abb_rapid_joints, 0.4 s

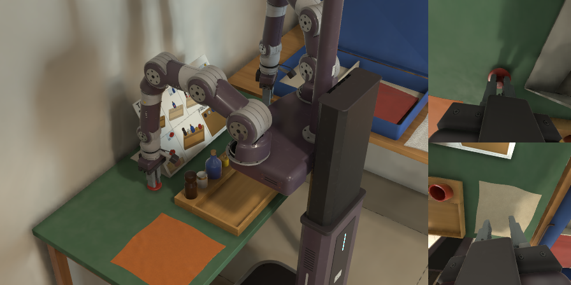R joints 17 11 44 118 -1 8 -39, 299 -263 980, -1 0 -100, 39 -92 0, 41. L joints 5 63 16 92 1 9 -1, 439 219 828, -1 0 -100, 9 -100 0, 16. Torso joints 824. Base. Camera -749 1337 2293, 49 -61 -62, -78 -63 -1
T_ROB_R: MoveAbsJ [17.1,10.7,43.7,117.9,-1.4,7.9,-38.8], vmax, fine, tool0;
T_ROB_R: g_MoveTo 40.5;
T_ROB_L: MoveAbsJ [4.7,63.4,16.0,91.7,1.2,9.2,-0.5], vmax, fine, tool0;
T_ROB_L: g_MoveTo 16.2;
Set_torso [824.4];
Set_base [0.0,0.0,0.0];

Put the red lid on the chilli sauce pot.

T_ROB_R: MoveAbsJ [17.2,10.6,43.7,118.0,-1.4,7.9,-38.9], vmax, fine, tool0;
T_ROB_L: MoveAbsJ [3.4,57.7,16.6,96.5,1.9,9.4,0.1], vmax, fine, tool0;
T_ROB_L: g_MoveTo 0.1;
Set_base [0.1,0.0,0.0];
